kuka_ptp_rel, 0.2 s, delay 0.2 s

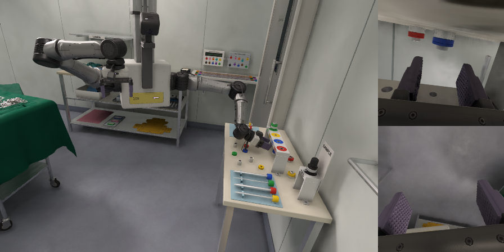R joints 129 38 -104 98 -59 96 -122, 485 -182 1184, 0 0 -100, 0 -100 0, 94. L joints 79 74 -109 98 9 -80 -63, 510 628 857, 44 83 -34, -88 47 0, 50. Torso joints 257. Base. Camera 1377 -204 1464, -84 33 -43, 33 94 7

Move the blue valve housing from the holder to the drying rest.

L: PTP_REL {A1 -1.08, A2 -1.29, A3 0.10, A4 -4.52, A5 -0.04, A6 3.30, A7 0.45}
